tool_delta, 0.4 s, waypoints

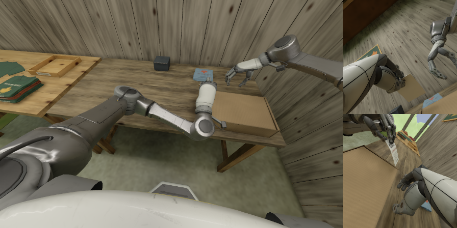R 361 406 537, -4 100 4, -96 -5 28, 49, tips 13 19 134, 24 84 135, 6 86 135, -11 85 132. L 174 349 443, 18 39 90, -7 92 -38, 0, tips 18 -45 134, 26 -56 135, 7 -57 134, -11 -47 60. Base. Head 9 52. Camera 535, 0 79 62, 100 0 0

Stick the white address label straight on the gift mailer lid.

R505500500501499497498t500501500i500498500m500498500r500498500 L556512488503501501500t494488495i497507497m499505498r500501500 B500500500
